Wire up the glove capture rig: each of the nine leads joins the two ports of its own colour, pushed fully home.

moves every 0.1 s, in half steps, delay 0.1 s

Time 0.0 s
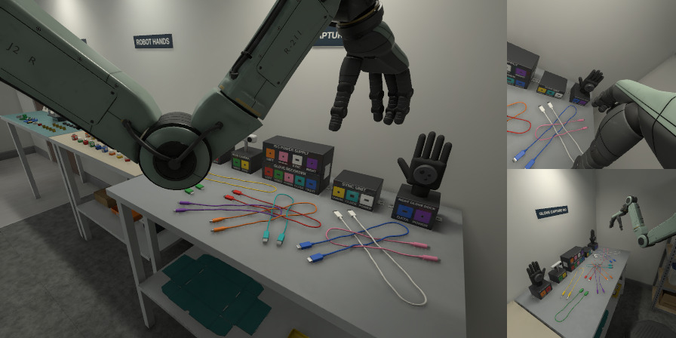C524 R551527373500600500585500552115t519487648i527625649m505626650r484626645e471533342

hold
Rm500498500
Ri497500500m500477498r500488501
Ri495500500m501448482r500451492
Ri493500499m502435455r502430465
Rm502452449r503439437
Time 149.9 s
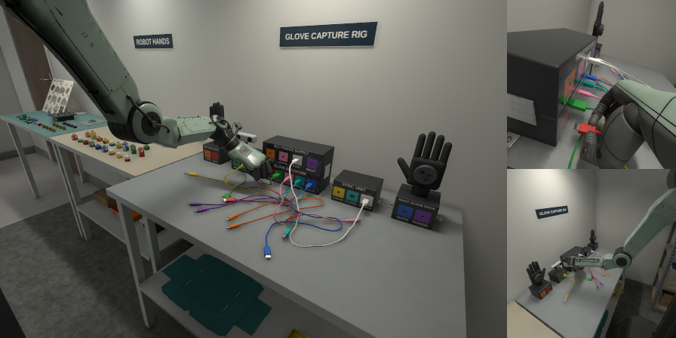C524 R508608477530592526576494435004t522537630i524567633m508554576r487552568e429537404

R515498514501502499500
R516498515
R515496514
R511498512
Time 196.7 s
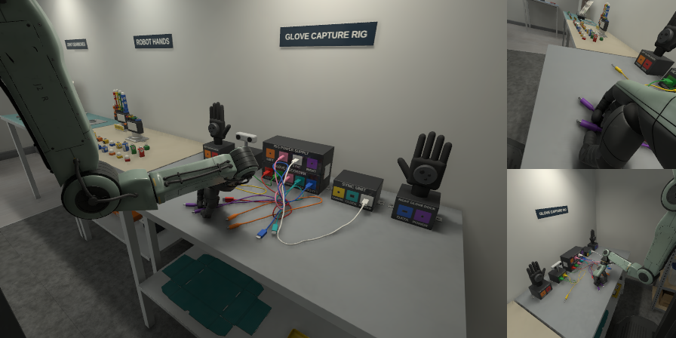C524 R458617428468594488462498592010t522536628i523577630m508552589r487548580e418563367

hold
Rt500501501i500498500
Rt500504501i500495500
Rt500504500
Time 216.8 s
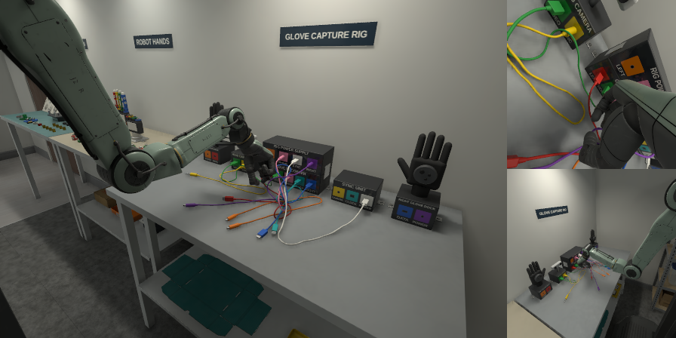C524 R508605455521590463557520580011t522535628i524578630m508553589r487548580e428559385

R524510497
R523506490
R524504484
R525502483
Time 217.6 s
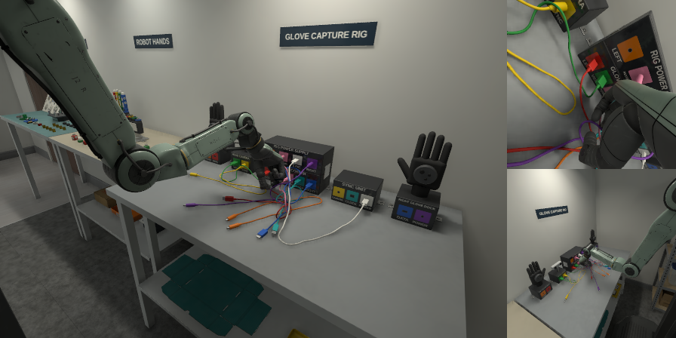C524 R517608451524589462557519580011t522535628i524578630m508553589r487548580e431558385

R501500499500502500500m500500501r500501500
hold
hold
Rt500503500i500496500
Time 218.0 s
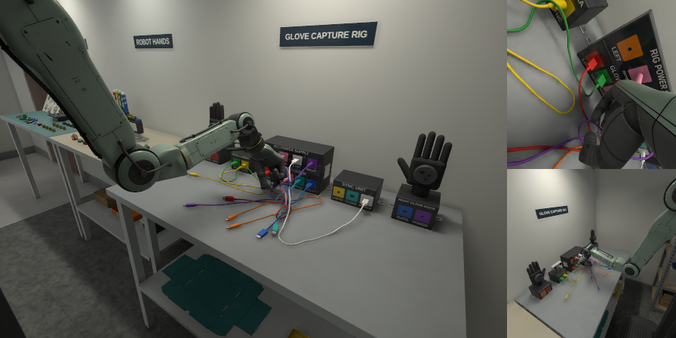C524 R517608451524589462557519580011t522535628i524578630m508553590r487549580e431558385

Rt500504500i500495500r500499500
Ri500495500
Rt500503500i500495500
Ri500495500
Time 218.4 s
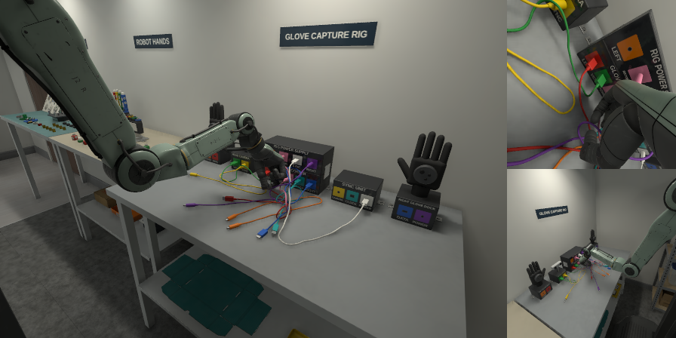C524 R517608451524589462557519580005t522539628i524573631m508553590r486548580e431558385

Ri500495500
Rt500502500i500495500
Rt500503500i500495500
Rt500504500i500495500
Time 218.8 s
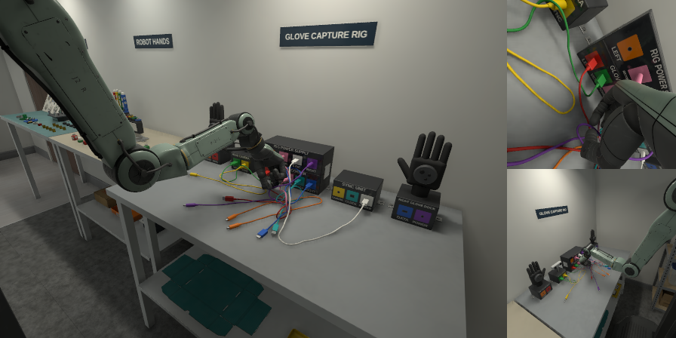C524 R517608451524589462557519580000t522541628i525567631m508553590r486548580e431558385

Rt500504500i500495499
Rt500504500i501495499
Rt500504500i501495499
Rt500504500
Rt500505500i500499500
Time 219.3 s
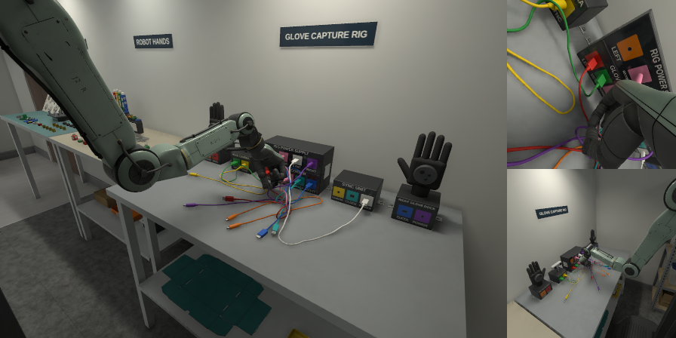C524 R517608451524589462557519580000t522545629i525562631m508553590r486548580e431558385

Rt500503498i500497497m500500499
Rt501507496i501493495m500500496r500501497
Rt501509494i502489493m500500497r500500496
Rt502507496i502492495m500499498r500500497
Rt500500498i499502498m500499501r500500501
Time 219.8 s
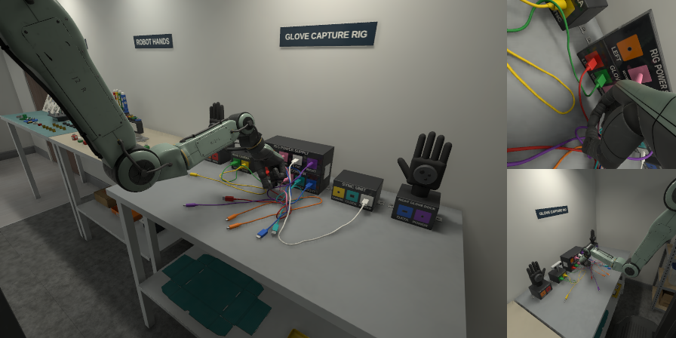C524 R517607451524589462557519580000t523546629i528562631m508553587r486548576e431558385

Rt498493499i496511499m500500502r500500503
Rt499491500i497514500m500500502r500500503
Rt500491501i498513501m500500502r500500503
Ri498506501
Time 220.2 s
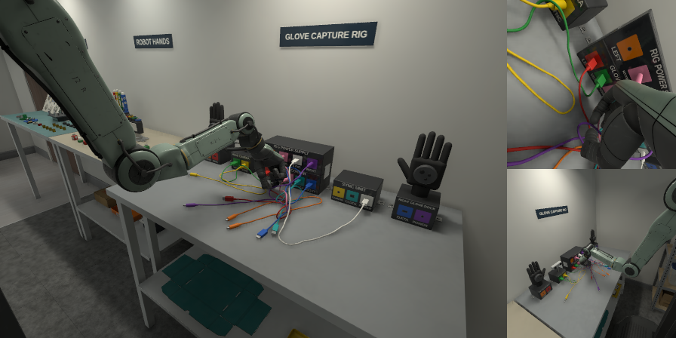C524 R517608451524589462557519580005t522539628i524573630m508552589r486548579e431558385

Rt500499500i499501500
hold
Rm499501501
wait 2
R503504503
R505508506
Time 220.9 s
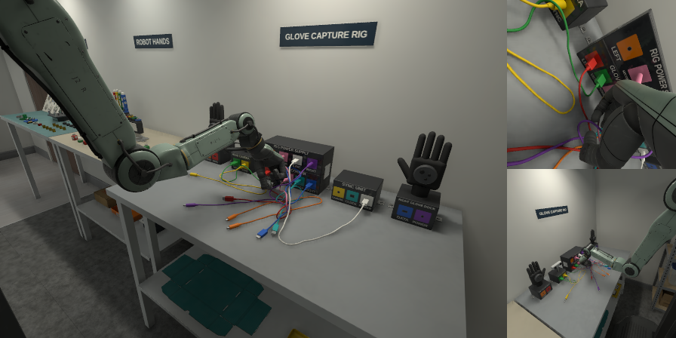C524 R517608451524589462557519580009t522537629i523576631m507553591r486548581e431558385

R505514506m500500499r500500499
R505520503
R503518500m501500499
R500512497
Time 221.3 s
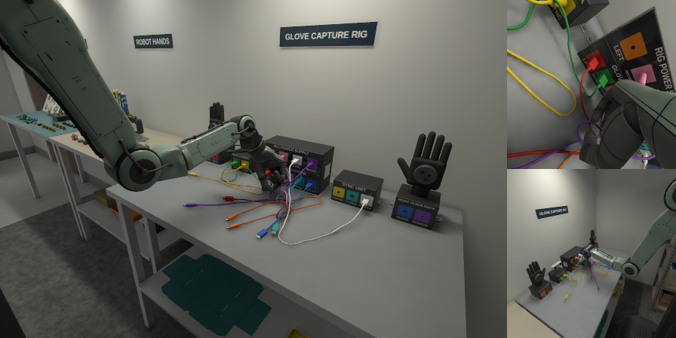C524 R518610452524589462557518580009t522537629i523576631m507553590r486548580e431558386

Rr501500500
hold
hold
hold
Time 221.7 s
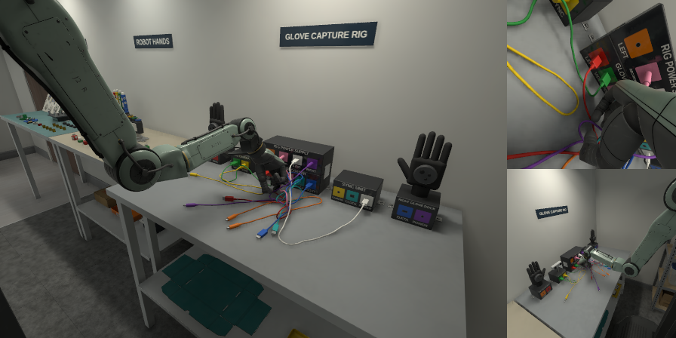C524 R518612452524589462558519580009t522537629i523576631m508553589r487548580e431558385

Rt500501500i500498500r499500500
Rt500504500i500495500
hold
Ri501495500
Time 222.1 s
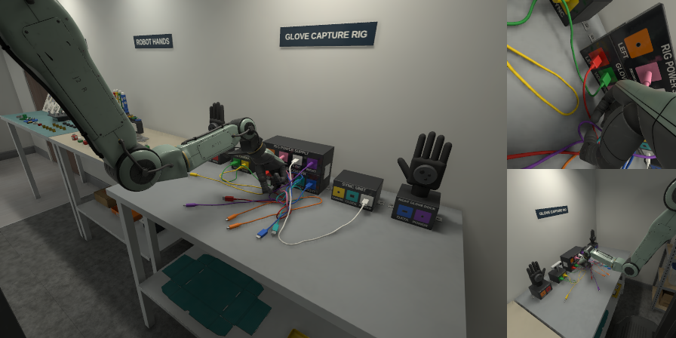C524 R518612452524589462558519580005t522539629i524573631m508553589r486548580e431558386

Ri501495500
Rt500502500i501495500
Rt500503500i500495500
Rt500504500i500495500
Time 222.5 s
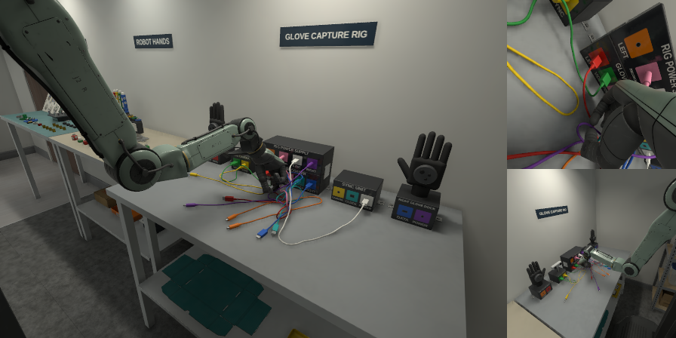C524 R518612452524589462558519580000t522541629i525568631m508553589r486548580e431558386

Rt500504500i500495500
Rt500504500i501495499
Rt500504500i501495499
Rt500505500
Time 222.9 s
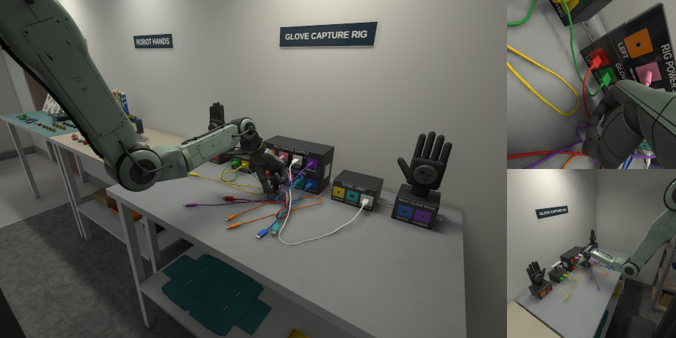C524 R518612452524589462558519580000t522545629i525563631m508553589r486548580e431558386

Ri500499499
Rt500504497i500496497r500500499
Rt501507496i502492495m500500496r500500497
Rt501508495i502490494m500500497
R503502503t501502497i501498497
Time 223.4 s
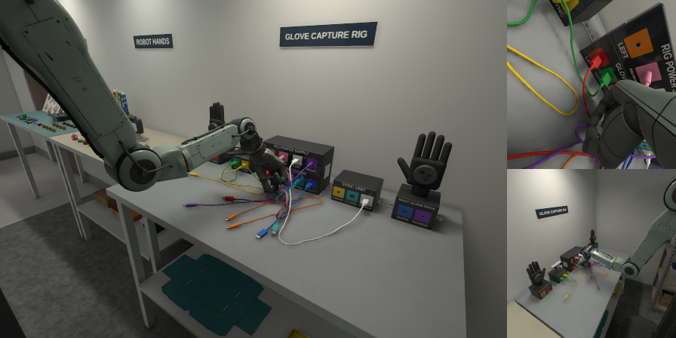C524 R518612452524589462558519580000t523547629i526563632m508553587r486548578e431558386

R504502504t500491500i498512499m500499502r500500501
R503500503t500482501i497521499m499500502r500500503
Rt500482500i497521500m499500503
Rr500500502
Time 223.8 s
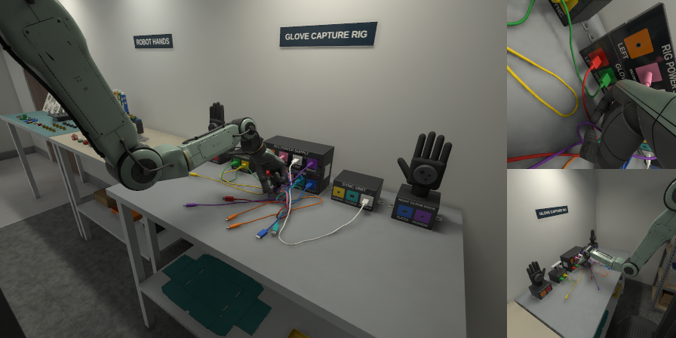C524 R519612452524589462558519580011t523535630i523578630m508552588r486548579e432557386

Rt500495499m500500502
hold
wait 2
Rt500503500i500497500
Rt500507500i501493500
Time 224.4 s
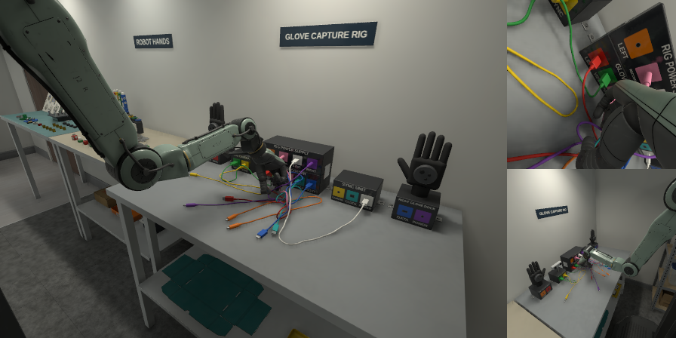C524 R519612452524589462558519580023t522527629i522586630m508552590r486548580e432557386

Rt500510500i501490500m500500499
Rt500501500i500499500r500500499
R503504500500500500500t500496500i500500501
R503506500501498499500t500498500i500498500
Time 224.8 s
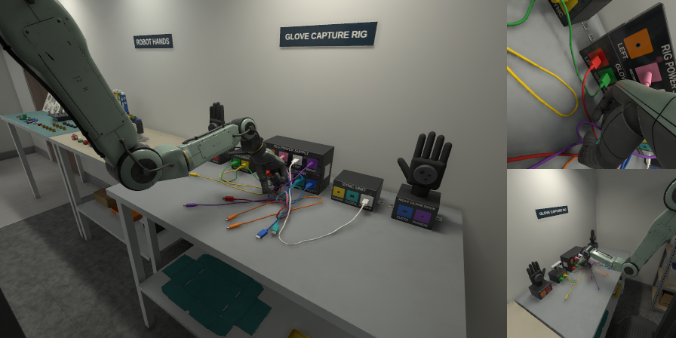C524 R519612452524589462558519580013t522534629i523579630m508552589r486548580e432557386

R503510497504498499500t500502500
R503512497504498499500t500504500r500500501
R504512499501498499500t500505500
R503510500501498499500t500502499i500498499r501500500
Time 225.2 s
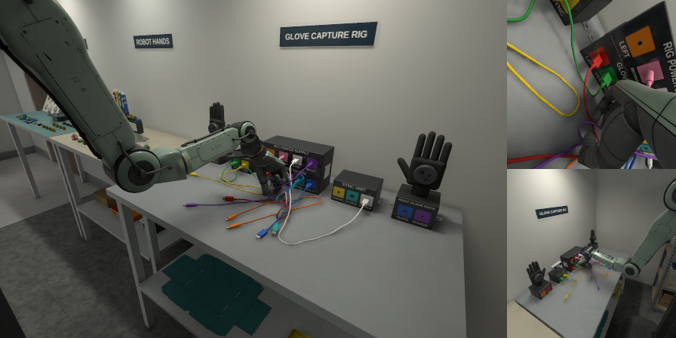C524 R519614452526590465557515581011t522534629i523577630m508552589r486548580e431558385

R501506499t500504498i501495498m500500497r500500497
Rt499500500i500499500m500500501r500500499
Rt500500501i500499500m500500501
Rt500503499i500497499m500500499r500500499
Rt500500501i500501501m500501501r500500502
